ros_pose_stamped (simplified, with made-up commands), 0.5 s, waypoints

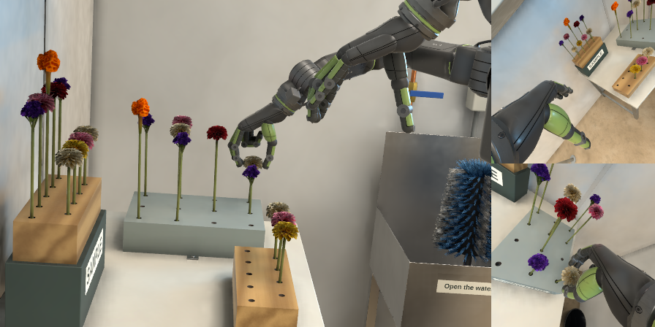R 496 -405 163, 0 3 -100, 93 -36 -1, 43, tips 15 18 125, 24 76 125, 6 76 125, -10 40 66, -21 39 60. L 532 335 427, 0 0 -100, -87 50 0, 96, tips 15 12 123, 21 -106 124, 4 -106 125, -13 -107 122, -28 -104 102. Base. Camera 906 1318 631, -21 -94 -26, -98 20 8
right_pose: {position: {x: 0.4962, y: -0.4050, z: 0.1634}, orientation: {x: -0.825, y: -0.566, z: -0.008, w: 0.014}}
right_gripper: {position: 0.0428}
right_thumb: {thumb_x: 0.0149, thumb_y: 0.0180, thumb_z: 0.1246}
right_index: {index_x: 0.0239, index_y: 0.0756, index_z: 0.1254}
right_middle: {middle_x: 0.0064, middle_y: 0.0759, middle_z: 0.1253}
right_ring: {ring_x: -0.0097, ring_y: 0.0399, ring_z: 0.0663}
right_little: {little_x: -0.0214, little_y: 0.0392, little_z: 0.0597}
left_pose: {position: {x: 0.5318, y: 0.3349, z: 0.4267}, orientation: {x: -0.502, y: 0.865, z: 0.000, w: 0.000}}
left_gripper: {position: 0.0960}
left_thumb: {thumb_x: 0.0151, thumb_y: 0.0120, thumb_z: 0.1231}
left_index: {index_x: 0.0211, index_y: -0.1056, index_z: 0.1242}
left_middle: {middle_x: 0.0040, middle_y: -0.1062, middle_z: 0.1253}
left_ring: {ring_x: -0.0125, ring_y: -0.1069, ring_z: 0.1215}
left_little: {little_x: -0.0281, little_y: -0.1044, little_z: 0.1022}
base: {forward: 0.0000, left: 0.0000, turn_left: 0.000}

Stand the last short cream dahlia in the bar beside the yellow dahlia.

right_pose: {position: {x: 0.4962, y: -0.4051, z: 0.1636}, orientation: {x: -0.825, y: -0.566, z: -0.008, w: 0.014}}
right_gripper: {position: 0.0226}
right_thumb: {thumb_x: 0.0150, thumb_y: 0.0229, thumb_z: 0.1239}
right_index: {index_x: 0.0239, index_y: 0.0707, index_z: 0.1245}
right_middle: {middle_x: 0.0065, middle_y: 0.0724, middle_z: 0.1247}
right_ring: {ring_x: -0.0105, ring_y: 0.0400, ring_z: 0.0659}
right_little: {little_x: -0.0210, little_y: 0.0394, little_z: 0.0600}
left_pose: {position: {x: 0.5316, y: 0.3347, z: 0.4268}, orientation: {x: -0.502, y: 0.865, z: 0.000, w: 0.000}}
base: {forward: 0.0003, left: 0.0002, turn_left: 0.000}
